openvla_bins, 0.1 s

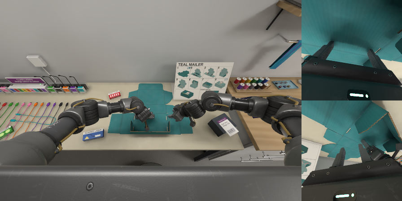R 139 86 743, -38 22 90, -63 65 -42, 42. L -42 122 852, 0 22 98, -100 0 0, 105. Base. Head 0 55. Camera 785, 0 -58 -82

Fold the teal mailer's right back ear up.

135 122 135 127 140 146 67 128 128 128 128 128 128 244 128 128 128 128 128
